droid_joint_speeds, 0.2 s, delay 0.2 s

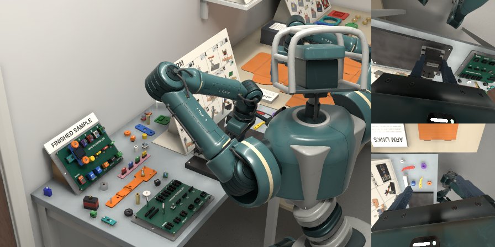R joints 109 70 -84 112 -74 110 -75, 379 -327 970, 0 0 -100, -86 -51 0, 110. L joints 131 16 -104 130 -68 71 -57, 277 30 903, 17 5 -98, -31 95 0, 39. Torso joints 253. Base. Camera -752 1075 1935, 65 -53 -54, -63 -77 0

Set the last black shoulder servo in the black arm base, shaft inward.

[0.00, 0.00, 0.00, 0.00, 0.00, 0.00, 0.00, 0.00, -0.01, -0.01, -0.02, 0.00, -0.02, -0.02, 0.01, 0.74, 0.000, 0.000, 0.000, 0.00]
